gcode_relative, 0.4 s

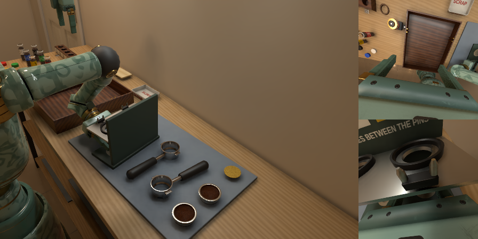R 398 -231 53, 18 -91 -38, -98 -19 -1, 66. L 466 235 337, -1 1 -100, 0 -100 -1, 110. Base. Camera 45 -960 694, 55 61 -56, 76 -65 4

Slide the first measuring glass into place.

T1 G91 G1 X1.8 Y-8.3 Z-1.3
